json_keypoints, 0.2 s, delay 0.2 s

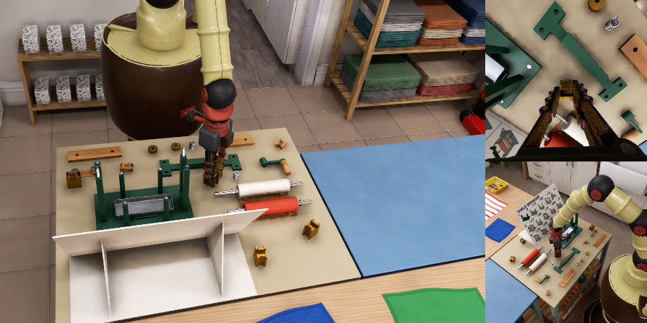R 536 -145 43, -1 0 -100, -37 93 0, 25. Base. Camera 1307 -782 1017, -53 51 -68, 62 78 11
{"arm": {"points": [537.0, -145.1, 163.3, 544.8, -166.1, 43.2, 527.9, -124.2, 43.3]}, "base": [0.0, 0.0, 0.000]}

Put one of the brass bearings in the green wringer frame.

{"arm": {"points": [537.8, -145.4, 169.8, 543.8, -162.3, 49.8, 530.3, -128.5, 49.9]}, "base": [0.3, 0.0, 0.000]}
